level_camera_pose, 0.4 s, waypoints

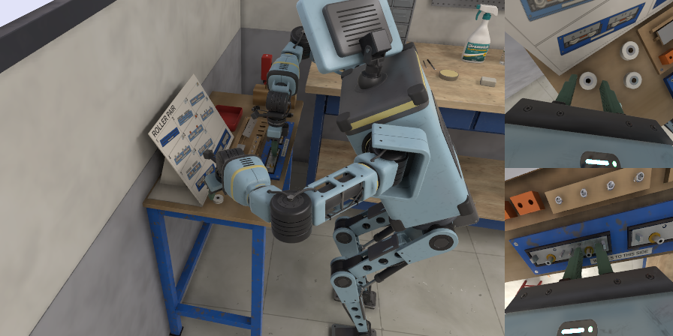R 93 922 1307, 0 100 0, 21 0 98, 24. L -103 914 1051, -23 90 36, 84 -1 54, 44. Base. Camera 951, 1 61 79, 100 -1 0
R523730577500600500521500598024 L474728513477590536584499554044 B500500500

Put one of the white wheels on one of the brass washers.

R523724577500600499521501598024 L474733513478591535584499554043
